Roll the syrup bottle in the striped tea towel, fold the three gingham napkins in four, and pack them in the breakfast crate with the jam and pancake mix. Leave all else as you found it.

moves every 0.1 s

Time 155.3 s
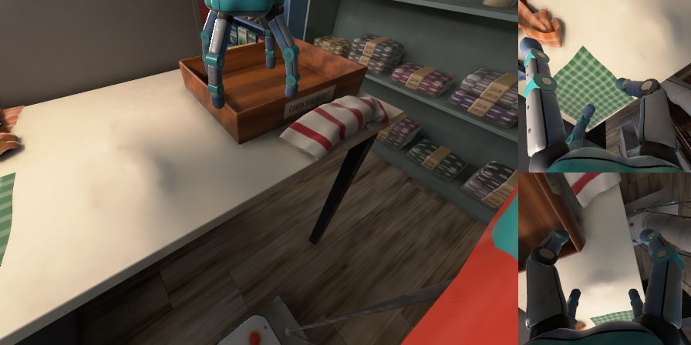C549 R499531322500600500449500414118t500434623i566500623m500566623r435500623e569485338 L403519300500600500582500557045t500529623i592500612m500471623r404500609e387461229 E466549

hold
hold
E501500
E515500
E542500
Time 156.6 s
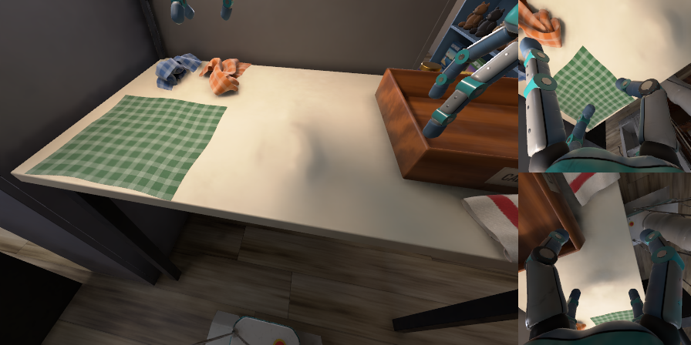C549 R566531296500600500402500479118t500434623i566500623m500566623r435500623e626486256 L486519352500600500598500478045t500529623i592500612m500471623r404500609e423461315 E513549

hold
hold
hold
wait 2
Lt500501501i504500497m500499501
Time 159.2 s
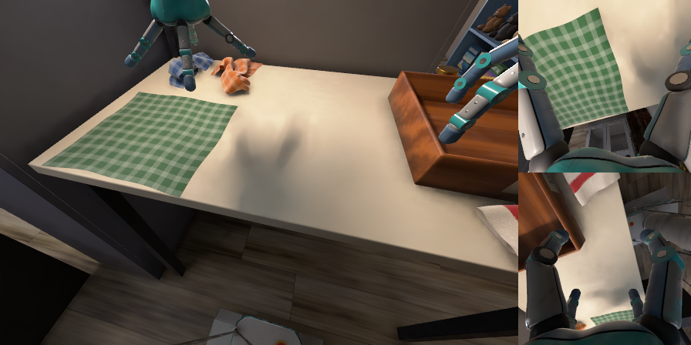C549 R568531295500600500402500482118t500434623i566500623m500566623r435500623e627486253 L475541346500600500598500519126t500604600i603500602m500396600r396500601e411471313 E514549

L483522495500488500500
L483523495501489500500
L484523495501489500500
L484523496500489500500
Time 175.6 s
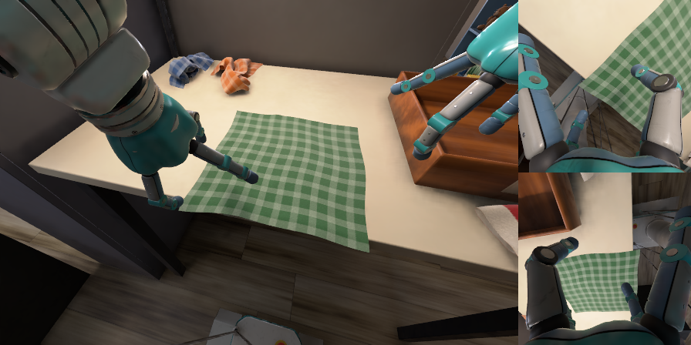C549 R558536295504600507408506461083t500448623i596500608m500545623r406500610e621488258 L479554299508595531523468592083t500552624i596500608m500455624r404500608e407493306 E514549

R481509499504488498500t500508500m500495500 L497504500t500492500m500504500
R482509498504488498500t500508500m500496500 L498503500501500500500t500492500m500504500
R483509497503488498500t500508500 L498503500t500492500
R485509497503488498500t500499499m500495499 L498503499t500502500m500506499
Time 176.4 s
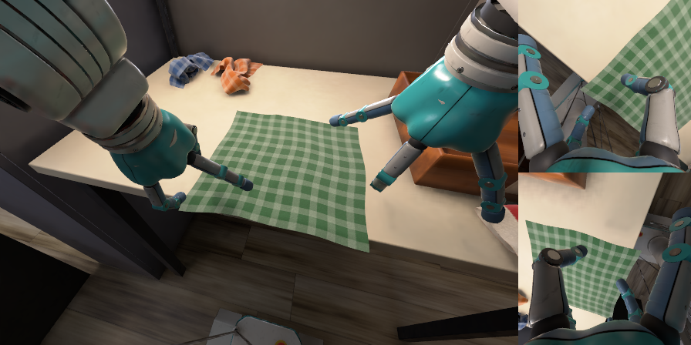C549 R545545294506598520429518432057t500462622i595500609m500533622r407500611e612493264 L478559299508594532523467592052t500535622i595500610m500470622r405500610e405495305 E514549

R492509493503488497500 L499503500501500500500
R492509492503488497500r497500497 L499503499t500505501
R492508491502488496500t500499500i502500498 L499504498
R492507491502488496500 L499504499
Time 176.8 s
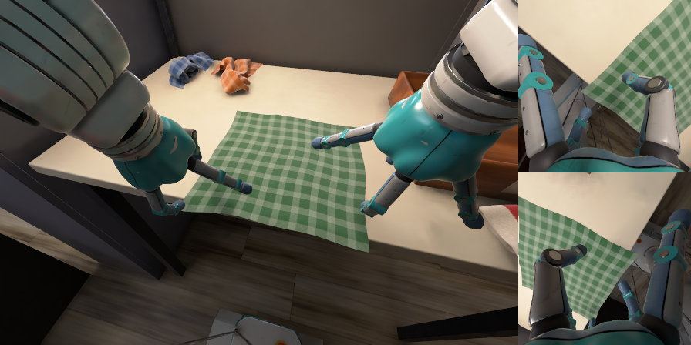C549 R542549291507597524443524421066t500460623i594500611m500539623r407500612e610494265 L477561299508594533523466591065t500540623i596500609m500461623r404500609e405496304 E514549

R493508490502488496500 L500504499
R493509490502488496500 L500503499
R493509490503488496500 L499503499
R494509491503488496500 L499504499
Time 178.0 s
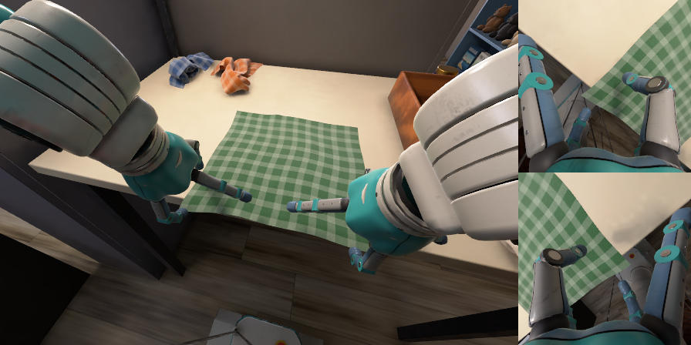C549 R538564284509594533477534409066t500460623i594500610m500539623r408500612e604499266 L477565299508594533523466591065t500540623i596500609m500461623r405500609e404499302 E514549

hold
hold
R500499499 L500499499
R500500500 L500501499
R500502500 L500503500
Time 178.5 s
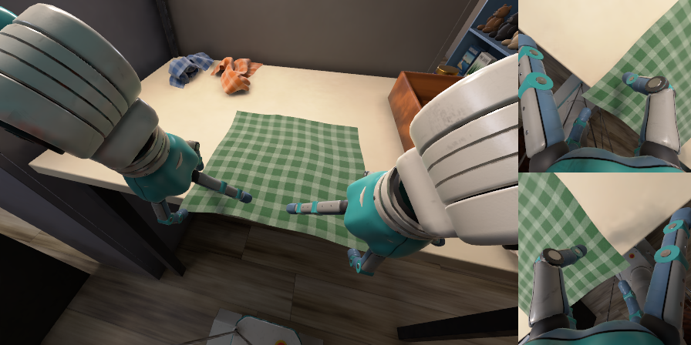C549 R538565284509594533477534409066t500460623i594500610m500539623r408500612e604499265 L477566299508594533523466591065t500540623i596500609m500461623r405500609e404499302 E514549

R501505500 L500505500
R501506500 L499506499e501501500
R501507501 L499507499
R501507501 L500507500
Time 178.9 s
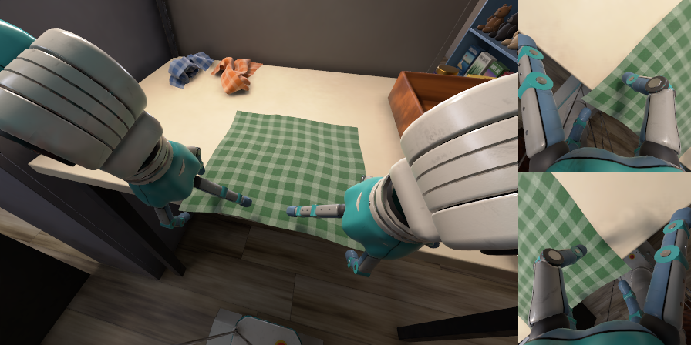C549 R538568285509594533477534409066t500460623i594500610m500539623r408500612e604501265 L477569299508594533523466591065t500540623i596500609m500461623r405500609e405500302 E514549

R501507501 L500507499
R501506500 L500506499
R500505500 L499506499
R500504500 L499504499
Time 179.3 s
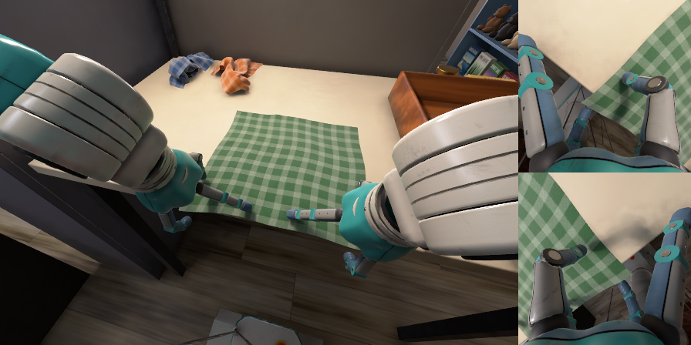C549 R538571285509594533477534409066t500460623i594500610m500539623r408500612e604502264 L477572299508594533523466591065t500540623i596500609m500461623r405500609e405502301 E514549

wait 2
L500499499
hold
Rt500504500i502500498m500496500 Lt500496500m500504500
R500498502t500505500m500495500 L501499502t500495500m500505500
R501498504t500505500m500495500 L502499504t500495500m500505500
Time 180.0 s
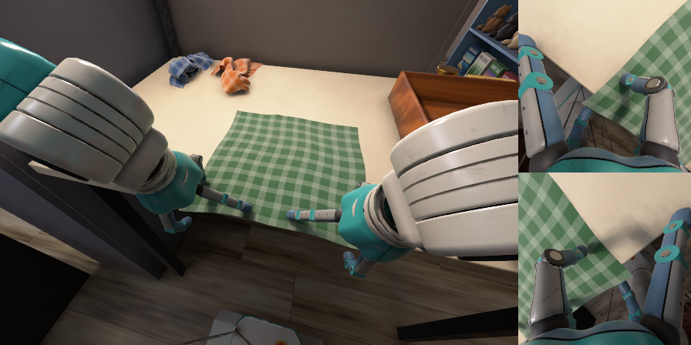C549 R538572285509594533477534409061t500463623i594500610m500537623r408500612e604502264 L477573299508594533523466591060t500537623i596500609m500463623r405500609e405502301 E514549

R501498504t500505500m500495500 L501498504t500495500m500506500
R501498503t500505500m500495500 L501497503t500495500m500506500
R501498502t500505500m500495500 L500497503t500495500m500506500
R501498502t500505500m500495500 L501498503t500495500m500506500
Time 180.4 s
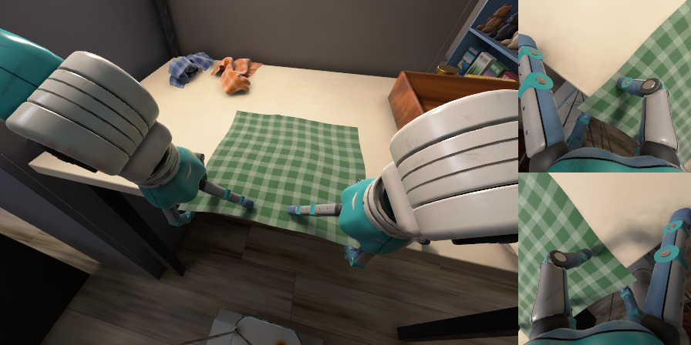C549 R539571287509594533477534409050t500469623i594500610m500532623r408500612e604501264 L478572300508594533523466591048t500531623i596500609m500469623r405500609e405502301 E514549

R501498503t500505500m500495500 L501498503t500495500m500506500
R501498503t500505500m500495500 L501497502t500495500m500506500
R500498500t500505500m500497500 L500497500t500495500m500506500
R500497498t500505500m500499500 L499498498t500495500m500501500
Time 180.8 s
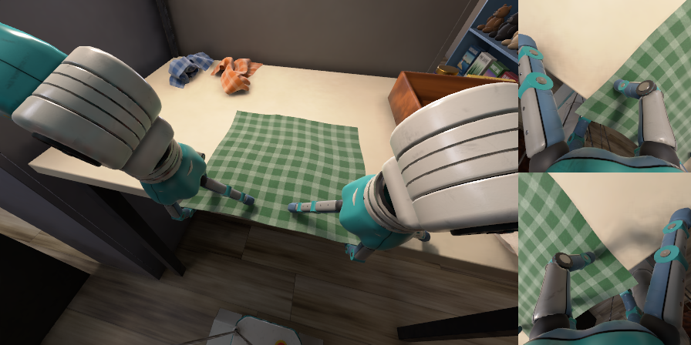C549 R539571288509594533477534409041t500475623i594500610m500529624r408500612e604501265 L478572301508594533523466591037t500525623i596500609m500474624r405500609e405501302 E514549

R499497498t500505500m500499499 L499498497t500495500
R499498497t500505500 L499498497t500495500m500500499
R499498496t500505500 L499498497t500495500
R499498496t500505500 L499498497t500495500
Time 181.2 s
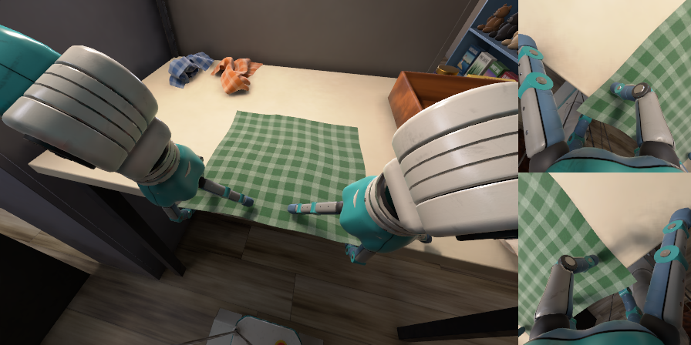C549 R539570287509594533477534409034t500481623i594500611m500528623r408500612e604501264 L477571300508594533523466591030t500519623i596500609m500475623r405500609e405501302 E514549

R499498497t500505500 L499497497t500495500
R499498497t500505500 L499497497t500495500
R499498497t500505500 L499498497t500495500
R499498497t500505500 L500498496t500495500
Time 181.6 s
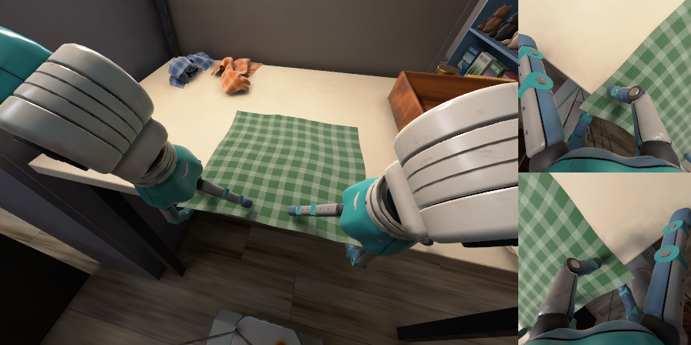C549 R538570286509594533477534409028t500487623i594500610m500528623r408500612e604501264 L477571299508594533523466591025t500513623i596500609m500475623r405500609e405501301 E514549

R499497496t500505500 L499498496t500495500
Rt500505500 L499498497t500495500
R500498497t500505500 L499498497t500494500
R500498497t500505500 L499497497t500494500
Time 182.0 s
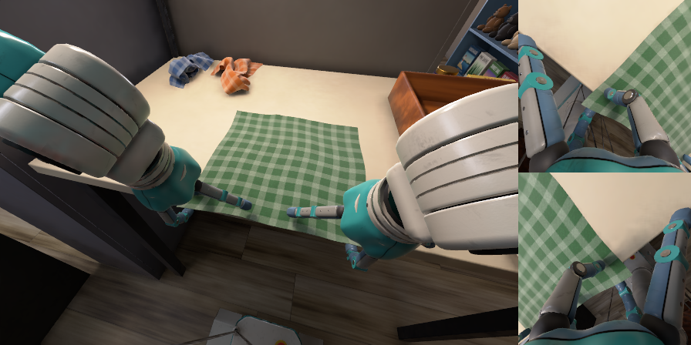C549 R538569285509594533477534409023t500492623i594500610m500528623r408500612e604501264 L477571298508594533523466591019t500507624i596500609m500475623r405500609e405502301 E514549

R499498497t500506499 Lt500494500
R499498498t500506499 L500498498t500494499
Rt500505500 Lt500497498m500504499
Rt500501499m500498499 Lt500494496i499500501m500511497r501500501
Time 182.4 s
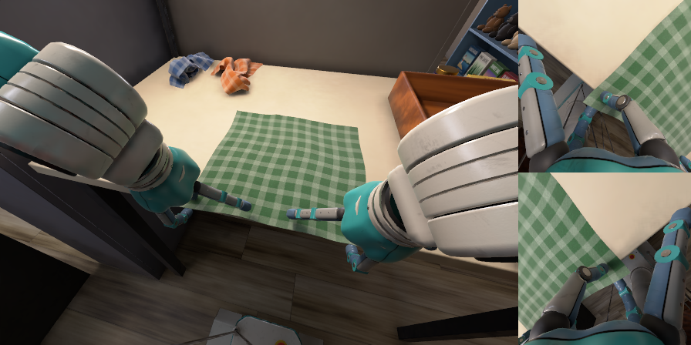C549 R538569284509594533477534409016t500499623i594500610m500528623r408500612e604501264 L477570298508594533522466591011t500500623i596500609m500475623r405500609e405502301 E514549

Rt500504497i501500499m500490498r498500498 Lt500498500i501500499m500505500r499500499
Rt500502500i502500498m500496500r496500497 Lm500503501
Rm500497501 Lt500501502m500502501
Rm500498501 Lm500503501
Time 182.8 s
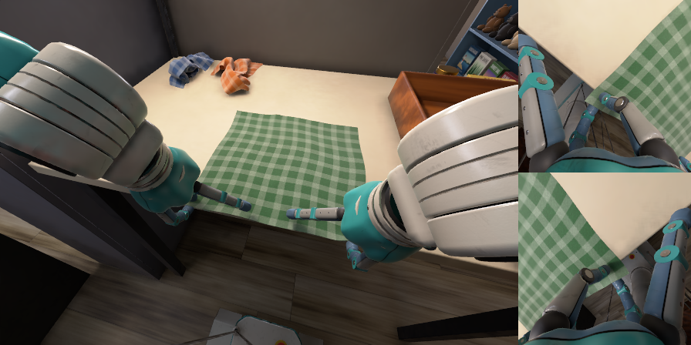C549 R538569284509594533477534409009t500501623i594500611m500523622r407500611e604501264 L477570298508594533523466591004t500498623i595500610m500481623r405500610e405502301 E514549

Rm500497501 Lm500505500
Rm500495500 Lm500505500
Rm500495500 Lm500505500
Rm500495500 Lm500505500
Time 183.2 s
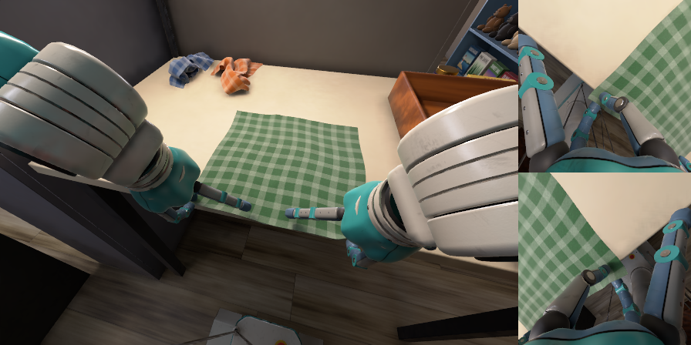C549 R538569284509594533477534409004t500502623i594500611m500519623r405500610e604501264 L477570298508594533523466591000t500499623i595500610m500486623r405500610e405502301 E514549

Rm500495500 Lm500506500
Rm500495500 Lm500506500
Rm500495500 Lm500507499
Rm500494500 Lm500508498
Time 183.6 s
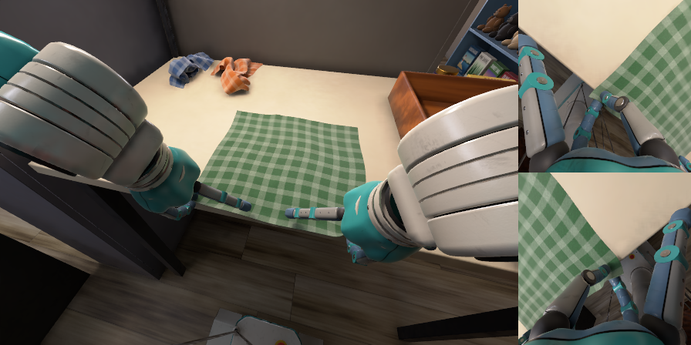C549 R538569284509594533477534409000t500501623i594500611m500515624r405500610e604501264 L477570298508594533523466591000t500501624i595500610m500489625r405500610e405502301 E514549

Rm500494500 Lm500509499
Rm500493499 Lm500509500
Rm500492499 Lt500491495i500500499m500512493r500500499
Rt500505497i502500498m500491495 Li499500501m500514491r501500501
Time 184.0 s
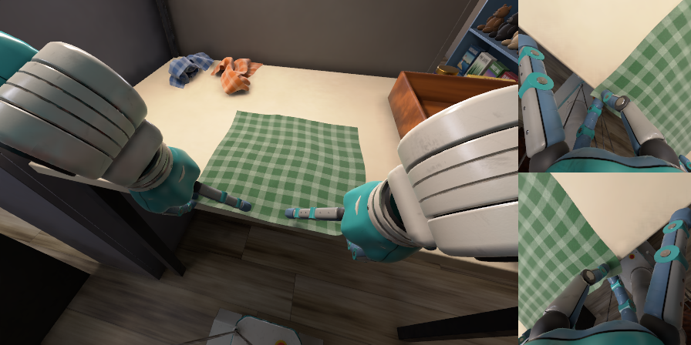C549 R538569284509594533477534409000t500500624i594500610m500512625r405500610e604501265 L477570297508594533523466591000t500502625i595500610m500492627r405500610e405502301 E514549

Rt500509495i499500500m500487493r501500501 Li498500502r502500502
Rt500510494i498500502m500486491r503500502
Rt500510494i497500502m500484491r504500503 Li499500501r501500501
Rt500510493i498500502m500483490r504500503
Rt500511493i498500502m500482490r505500504
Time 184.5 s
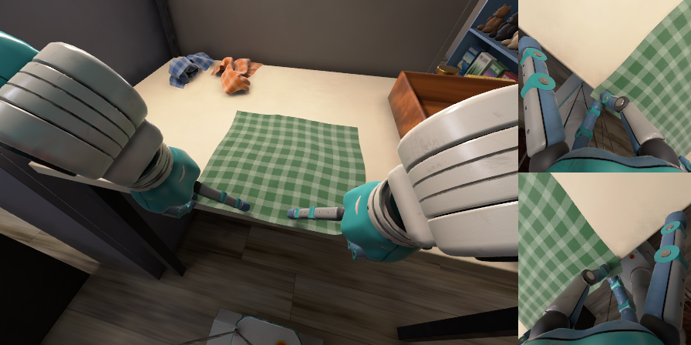C549 R538569284509594533477534409000t500501623i590500614m500511624r409500613e604501265 L477570298508594533523466591000t500500624i593500612m500491625r407500612e405502301 E514549

Rt500512492i496500503m500481489r505500504 Li499500501r501500501
Rt500513492m500480488r506500504
Rt500513491m500479487r504500502
R501499500t500514491m500478486r503500502
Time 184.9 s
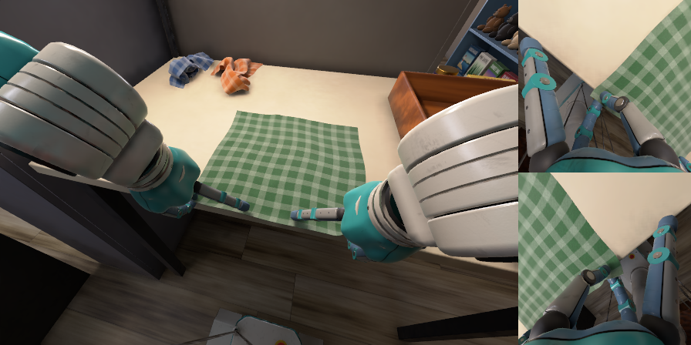C549 R538569284509594533477534409000t500502623i585500617m500510624r415500617e604501265 L477570298508594533523466591000t500500624i592500612m500491625r408500612e405502301 E514549

Rr504500502
Ri501500500r506500503
Rr504500502
Rr504500502
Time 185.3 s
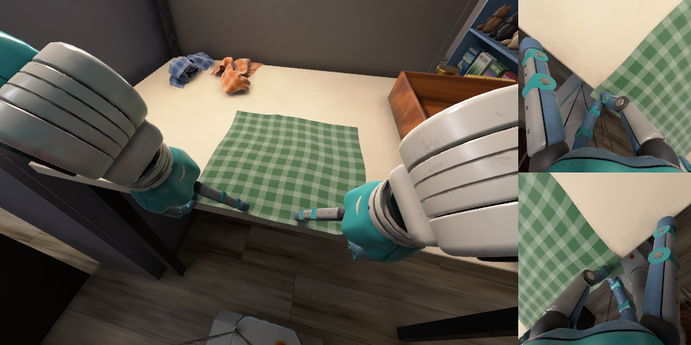C549 R538569284509594533477534409000t500502623i584500618m500510624r420500620e604501264 L477570298508594533523466591000t500500624i592500613m500491625r408500613e405502301 E514549

Ri499500500r504500502
R501497501i498500501 L500496501
R501494503i497500502r503500501 L500493502
R501491504500500500500i496500502 L501491503499500500500t500492495m500515492
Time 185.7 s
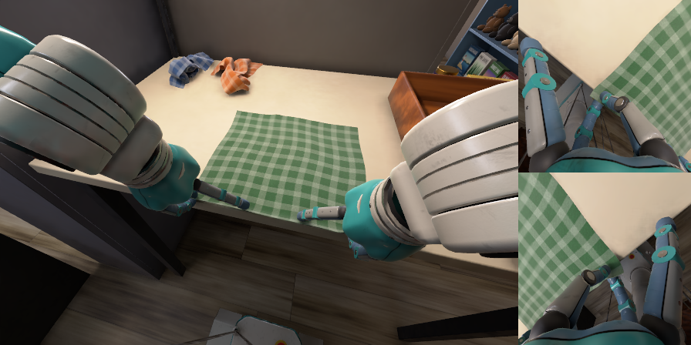C549 R538568285509594533477534409000t500502623i583500618m500510624r424500622e604500265 L477569298508594533523466591000t500500624i592500613m500491625r408500613e404501302 E514549

R500489504499500501500 L501489504t500491495i499500501m500516491r501500501
R500488504i498500501 L501488504499500501500t500490494i498500501m500517490r502500501e502490506
R500487504499500500500t500513491i498500501 L502488504499500501500t500489493i498500502m500519489r502500502e503489507
R500488503498500500500i497500501 L502489504t500488492i498500502m500520488r502500502
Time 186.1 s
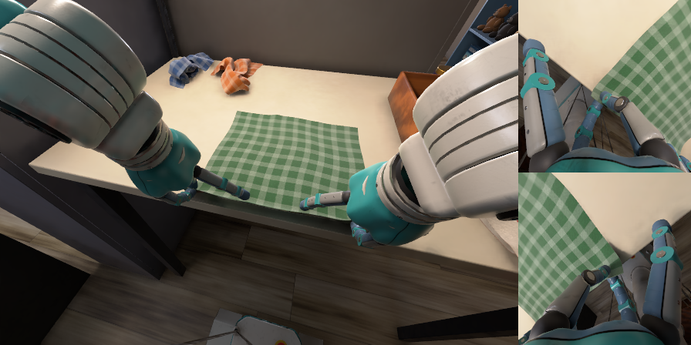C549 R539564287508594532476533409000t500502623i580500620m500510624r425500622e605497266 L477565300507595531523468592000t500500624i590500614m500492625r410500614e405498304 E514549

R500489504i498500501 L501488505499500500500t500487492i496500503m500521487r504500503
R500491504i498500501 L501490503t500486491i496500502m500522486r504500502
R501493502i498500501 L501493502499500500500t500486491m500523485
Lt500485490m500524484
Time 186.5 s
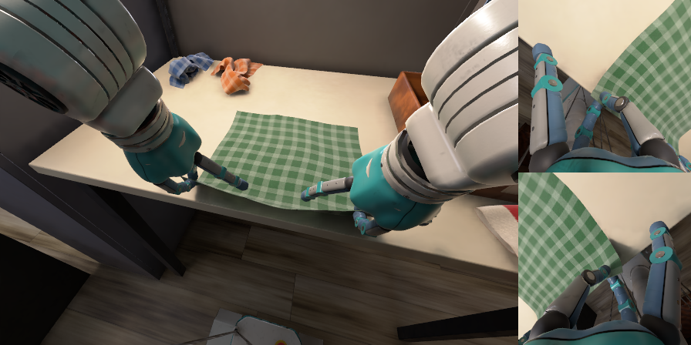C549 R539560288508595531476532408000t500502623i577500621m500510624r425500622e606495267 L478561302507595530523469592000t500500623i584500618m500492625r416500618e405495305 E514549

L500498500i501500499r499500499
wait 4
R499498499
hold
hold
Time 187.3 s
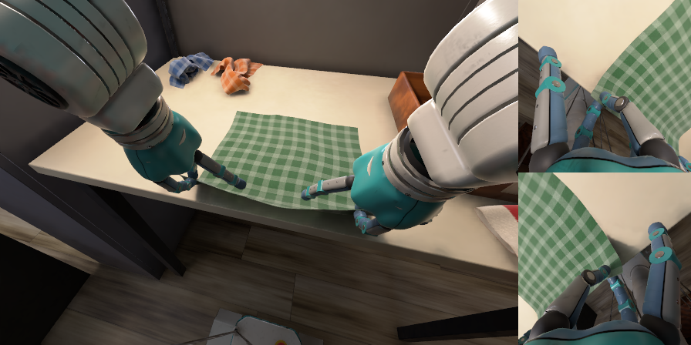C549 R539560288508595531476532408000t500502623i576500622m500510624r425500622e605495267 L478561302507595530523469592000t500500623i581500620m500492625r419500620e405495305 E514549

L500498500
R500497500499500500500 L500496501
R501494502 L500494502
R501491504 L501491503
